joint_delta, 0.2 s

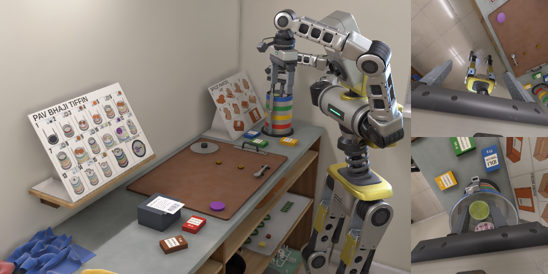R joints 75 134 -78 85 107 -91 -84, 61 -663 210, 10 7 -99, 58 -81 0, 40. L joints 158 13 -130 67 -26 106 -141, 389 109 507, 0 0 -100, 0 -100 0, 110. Torso joints 478. Base. Camera 1001 1452 928, -24 -89 -38, -97 26 0

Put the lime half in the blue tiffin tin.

R517500463510490528500498 L500500500501500500500500 B500500500
